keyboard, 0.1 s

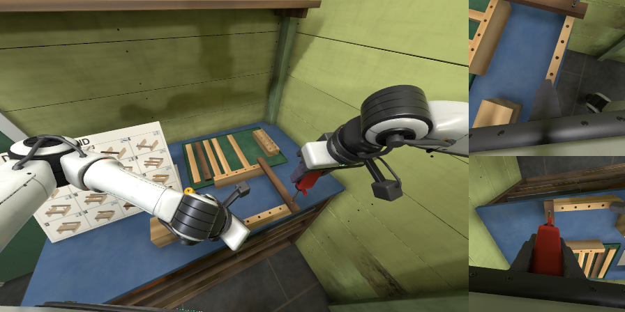R 193 350 270, -5 94 35, -99 0 -13, 42. L 16 481 195, 30 90 32, 73 0 -68, 0. Base. Head 5 45. Camera 1357, 0 70 71, 100 0 0

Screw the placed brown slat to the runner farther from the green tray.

R> a1 f1 x10
